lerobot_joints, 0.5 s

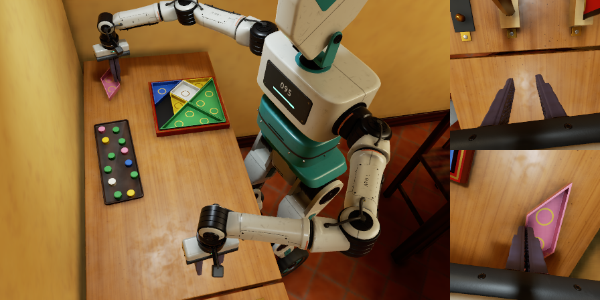R joints 82 68 -98 45 -81 77 71, 439 -662 30, 0 0 -100, 100 -10 0, 3. L joints 97 40 -100 81 -84 85 -64, 540 250 118, 0 0 -100, 97 -24 0, 40. Torso joints 370. Base. Camera 763 540 1096, -38 -49 -79, -84 53 8
{"right_j1.pos": 81.9, "right_j2.pos": 68.5, "right_j3.pos": -98.0, "right_j4.pos": 44.9, "right_j5.pos": -81.1, "right_j6.pos": 76.8, "right_j7.pos": 71.1, "right_grip.pos": 2, "left_j1.pos": 96.8, "left_j2.pos": 40.3, "left_j3.pos": -100.4, "left_j4.pos": 81.1, "left_j5.pos": -84.1, "left_j6.pos": 85.0, "left_j7.pos": -63.9, "left_grip.pos": 31, "t1.pos": 370.4, "forward.pos": 0.0, "left.pos": 0.0, "turn_left.pos": 0.0}

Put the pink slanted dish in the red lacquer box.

{"right_j1.pos": 87.4, "right_j2.pos": 71.6, "right_j3.pos": -97.1, "right_j4.pos": 51.4, "right_j5.pos": -84.8, "right_j6.pos": 82.0, "right_j7.pos": 69.7, "right_grip.pos": 0, "left_j1.pos": 96.8, "left_j2.pos": 40.4, "left_j3.pos": -100.4, "left_j4.pos": 81.1, "left_j5.pos": -84.1, "left_j6.pos": 85.0, "left_j7.pos": -63.8, "left_grip.pos": 31, "t1.pos": 370.4, "forward.pos": 0.0, "left.pos": 0.0, "turn_left.pos": 0.0}
